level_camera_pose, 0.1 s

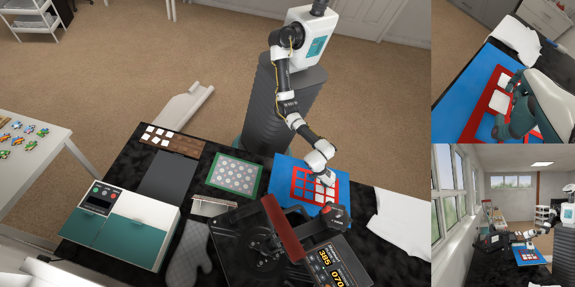R 571 1011 482, 3 99 10, 95 1 -32, 29, tips 15 17 107, 17 77 108, 6 45 65, -10 41 58, -22 41 52. Base. Camera 1124, 4 83 56, 100 -4 0
R643753371503599510595501468029t500500500i500500500m500500500r500500500l500500500 B500500500

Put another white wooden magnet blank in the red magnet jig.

R635749372499599511589506456029i499501500m500500503r500500501l501499501
